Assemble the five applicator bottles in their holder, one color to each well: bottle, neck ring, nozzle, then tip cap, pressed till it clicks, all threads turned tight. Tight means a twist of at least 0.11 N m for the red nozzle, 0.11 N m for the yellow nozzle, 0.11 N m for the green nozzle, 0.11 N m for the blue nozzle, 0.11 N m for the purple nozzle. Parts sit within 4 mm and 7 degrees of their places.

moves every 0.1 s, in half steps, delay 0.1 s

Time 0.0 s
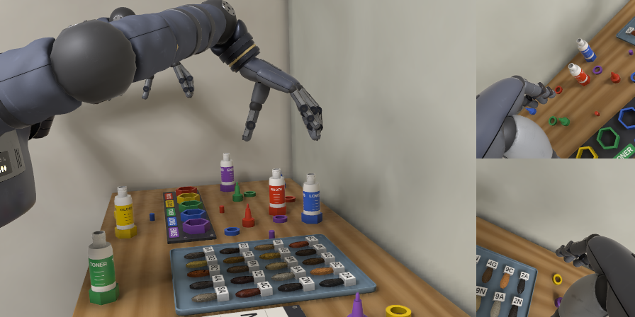C511 R514531469500600500600500495096t515488623i521606624m504606625r487607622l472604602e454498398 L449517588500600500400500505096t515512623i521394624m504394625r487393622l472396602e353499601

hold
R500494500 L500494500
R500482500e500484500 L500482500e500482500
R500468500e500466500 L500468500e498466499
R498454499e500456500 L498454499e502458501
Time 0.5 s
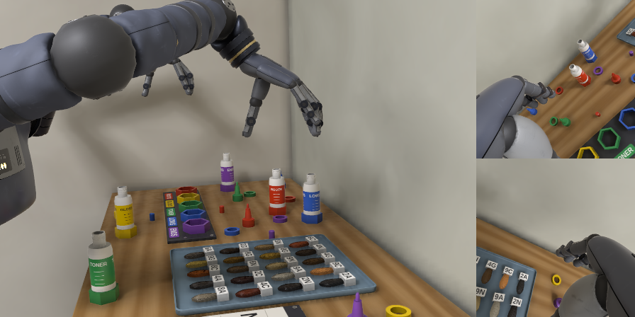C511 R514527470500600500600500495096t515488623i521606624m504606625r487607622l472604602e454494399 L449513588500600500400500505096t515512623i521394624m504394625r487393622l472396602e353495601

R498448499e500454500 L499448497e504456501
R500448500e499452502 L501448498e502454501
R500456500e500454500 L500454500e500456500
R500458500e500456500 L500458500e500458500
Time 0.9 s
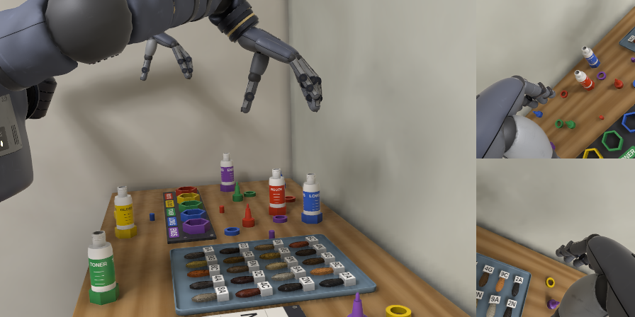C511 R514516470500600500600500495096t515488623i521606624m504606625r487607622l472604602e454484399 L449502588500600500400500505096t515512623i521394624m504394625r487393622l472396602e353486601

R501458498e500458500 L500458500e500458500
R499462497e501462498 L500462500e498460499
R498474499e501468496 L500474500e494462498
R500488500
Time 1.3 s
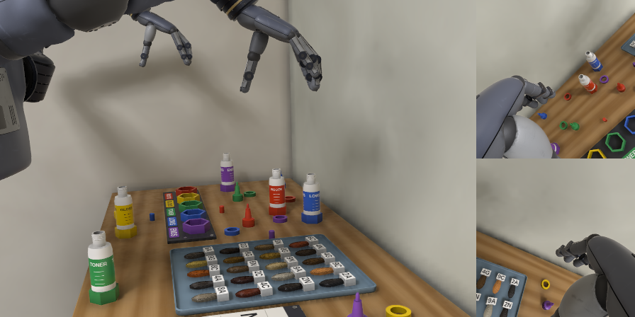C511 R513508469500600500600500495096t515488623i521606624m504606625r487607622l472604602e454476398 L449494588500600500400500505096t515512623i521394624m504394625r487393622l472396602e353477601

L500498500
hold
hold
hold
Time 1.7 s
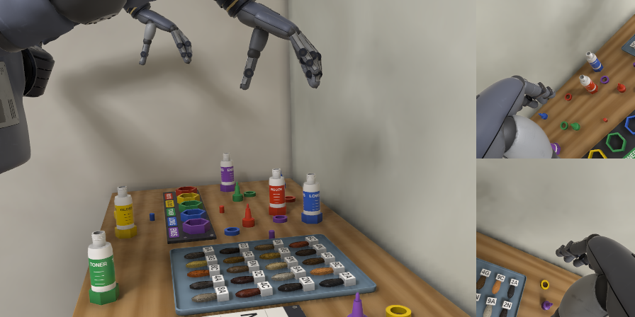C511 R514508469500600500600500495096t515488623i521606624m504606625r487607622l472604602e454475398 L449494588500600500400500505096t515512623i521394624m504394625r487393622l472396602e353476601

hold
Lr500503501
Li501500500m501500500r500525500l501510505
Li502500500m502500500r501555484l504540505
Li502500500r502559458l507562483
Lr502537446l506551456
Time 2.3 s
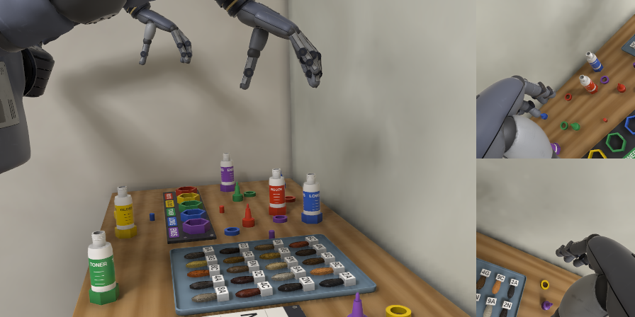C511 R514508469500600500600500495096t515488623i521606624m504606625r487607622l472604602e454475398 L449494588500600500400500505096t515512623i522395624m505394625r488436614l474424610e353476601

Lr501512463l503524456
Lr501501485l500502474
Lr501500496l500500494
R496502494 L505504498t500495501i500508501m500505500l500499497
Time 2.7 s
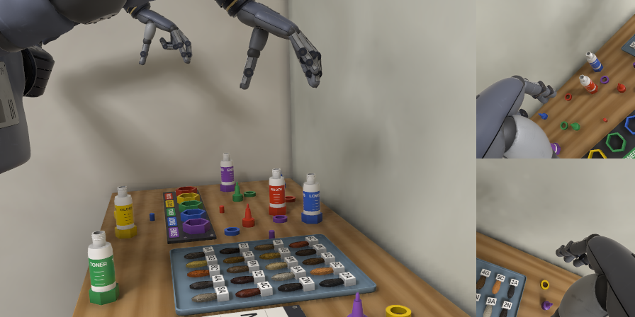C511 R514508469500600500600500495096t515488623i521606624m504606625r487607622l472604602e454475398 L449494588500600500400500505096t515512623i523394624m506394625r490460568l478461562e353476601

R481512471500496500500 L526526495500496500500t500488501i500515501m500512500r500500499
R465522446500494500500 L550550494500494500500t500488501i501514501m500512500
R455528429500492500500 L568564490500492500500t500487500i501511500m500512500
R449530420500492500500 L576570487500492500500t500494500i500504500m500510500
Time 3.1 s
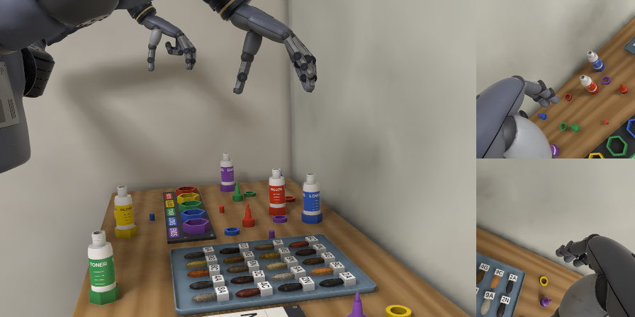C511 R508511462500600500600500498096t515488623i521606624m504606625r487607622l472604602e451478386 L457501587500600500400500502078t515500624i524409626m506406625r490460566l478461560e360477603

R446532419500492500500 L577574489501492498500t500494500i500504500m500505500
R446532419499492502500 L576574491501492498500t500498500i499500500m501500500
R445530421499492502500 L576574493501492498500t500490500i500504500m500503500r500500499l501500498
R447530421499492502500 L576574491501492498500t500499500i500499500m500501500r500500499l501500499
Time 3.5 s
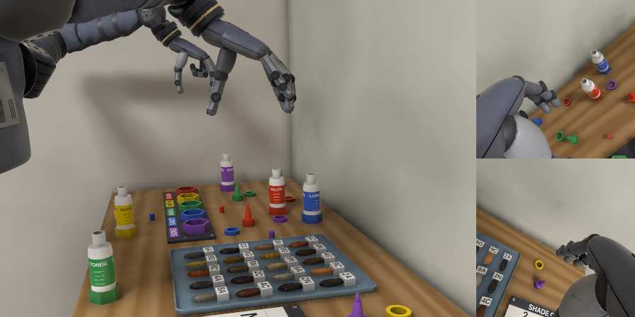C511 R497518444501600500600499504096t515488623i521606624m504606625r487607622l472604602e442483366 L473517585500600500400500496066t515494624i523414626m506412625r490460566l478461560e375483607

R448532420499492502500 L577574489501492498500t500490500i500505500m500506500r500500499l500500499
R448532418500492500500 L579574490502492501500t500502500i500499500m500501500r500500501l500500501
R446532419502492501500 L578574492502492501500r500500501
R446532419499492502500 L576576491501492498500i500498500
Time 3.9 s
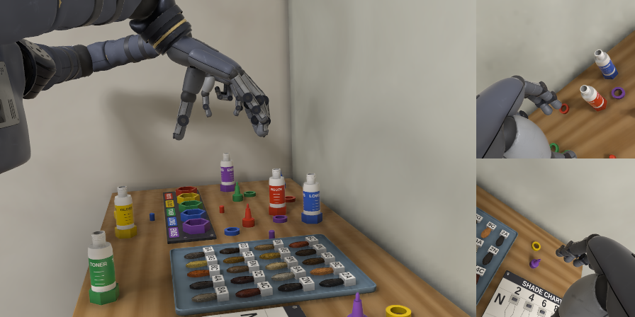C511 R485525427501600500599499510096t515488623i521606624m504606625r487607622l472604602e426489348 L490533583499600500400499490057t515488624i523416626m506416625r490460566l479461560e393499608

R446532419499492502500 L576574491501492498500
R445532421499492502500 L576574491501492498500t500501500e570562474
R445532421499492502500 L576572491501492498500
R448532420500492500500 L574570492503492499500
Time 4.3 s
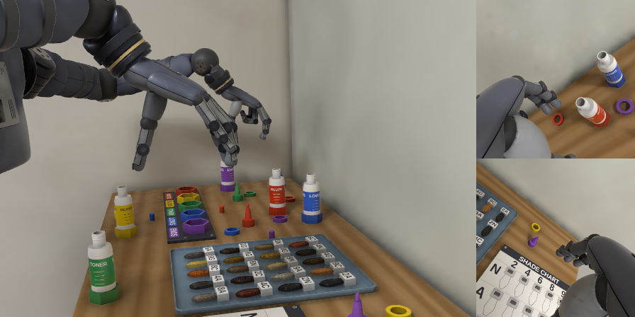C511 R473532410500600500599500516096t515488623i521606624m504606625r487607622l472604602e403494336 L506550581500600499401499485061t515491624i523415626m506415625r490460566l479461560e408513602

R448532420500492500500 L567564494503492499500
R448530424500492500500 L553552495501492498500
R453526433499492502500 L529526496
R463520445499492502500 L509506499
